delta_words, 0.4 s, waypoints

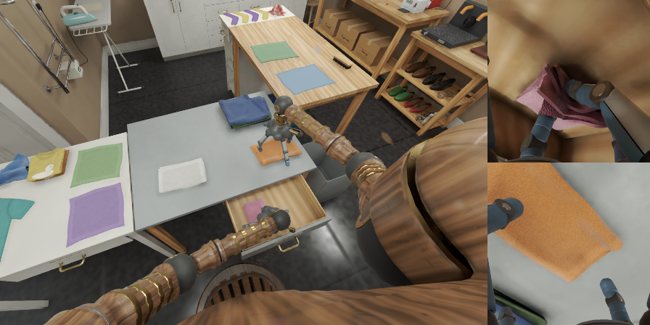R 172 873 701, 0 100 2, -94 0 -35, 150, tips 0 -85 179, 146 0 157, 0 85 179, -146 0 157. L 113 1066 346, -12 94 32, 32 34 -88, 3, tips 0 6 179, 129 0 171, 2 -17 181, -116 0 177. Base. Head -20 56. Camera 1766, 0 83 56, 100 0 0

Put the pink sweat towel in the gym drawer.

R right 0 close 1t500500500i500500501m500500500r501500500 L left 1 down 1 away 2 tipnear 1 tipright 1 open 36t500526500i517500487m497487497r471500482 B500500500 E501500
